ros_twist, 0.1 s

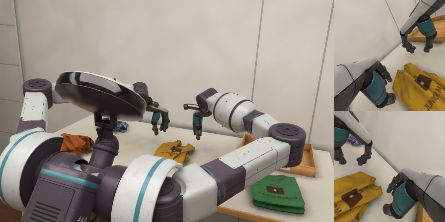R 891 -62 928, 4 1 -100, 91 41 5, 36, tips 22 30 153, 30 86 155, 6 86 154. L 858 133 927, 5 -2 -100, -97 25 -6, 36, tips 21 -30 153, 30 -86 154, 6 -86 154. Base. Camera -482 -473 1487, 88 37 -30, 40 -92 3

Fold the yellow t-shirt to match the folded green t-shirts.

right_twist: {linear: {x: 0.004, y: 0.006, z: 0.001}, angular: {x: 0.00, y: 0.00, z: 0.00}}
right_gripper: {position: 0.035}
right_thumb: {thumb_x: -0.001, thumb_y: 0.017, thumb_z: -0.004}
right_index: {index_x: 0.000, index_y: -0.010, index_z: 0.000}
right_middle: {middle_x: 0.000, middle_y: -0.010, middle_z: 0.000}
left_twist: {linear: {x: 0.005, y: 0.001, z: 0.000}, angular: {x: 0.00, y: 0.00, z: 0.00}}
left_gripper: {position: 0.035}
left_thumb: {thumb_x: -0.001, thumb_y: -0.016, thumb_z: 0.003}
left_index: {index_x: 0.000, index_y: 0.000, index_z: 0.000}
left_middle: {middle_x: 0.000, middle_y: 0.012, middle_z: 0.000}
cmd_vel: {linear: {x: 0.000, y: 0.000}, angular: {z: 0.00}}
